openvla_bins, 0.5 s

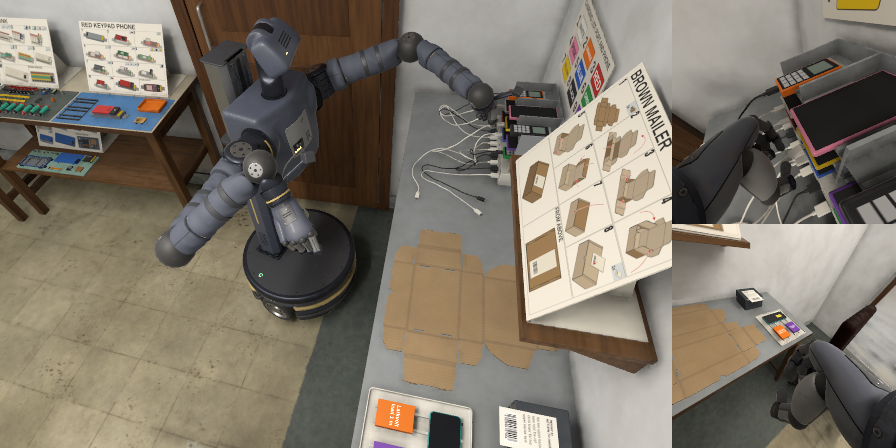R -44 44 958, 38 50 78, 30 73 -62, 13, tips 17 28 106, 17 67 108, 6 43 74, -10 40 66, -22 39 60. L 543 -338 1398, 39 64 66, -22 76 -61, 8, tips 17 -31 107, 18 -63 108, 7 -44 73, -10 -41 65, -21 -38 58. Base. Camera 1804, -6 -63 -77

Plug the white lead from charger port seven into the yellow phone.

128 128 128 128 128 128 34 128 128 128 128 128 128 128 128 128 128 128 128 128 128 128 128 132 129 128 128 128 0 128 123 128 129 137 128 128 128 129 128 128 128 128 127 129 128 128 128
